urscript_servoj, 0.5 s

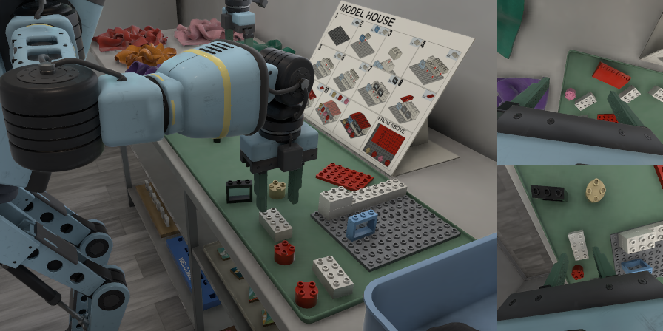R joints 118 100 -94 115 88 -87 -73, 342 -535 65, 1 0 -100, 100 -4 1, 46. L joints 129 19 -104 82 103 -82 60, 560 83 113, 0 0 -100, 0 -100 0, 110. Torso joints 402. Base. Camera 21 -1085 490, 38 78 -50, 90 -44 0
servoj([2.0556, 1.7438, -1.6454, 2.0032, 1.5405, -1.5104, -1.2743]) # right
rq_move(147) # right
servoj([2.2572, 0.3346, -1.8130, 1.4235, 1.7975, -1.4334, 1.0508]) # left
rq_move(0) # left
set_torso([0.402])
set_base([0.000, 0.000, 0.0000])

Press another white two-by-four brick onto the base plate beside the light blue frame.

servoj([2.0702, 1.7435, -1.6838, 2.0007, 1.5316, -1.4951, -1.2814]) # right
servoj([2.2510, 0.3331, -1.8157, 1.4209, 1.7958, -1.4301, 1.0494]) # left
set_torso([0.404])
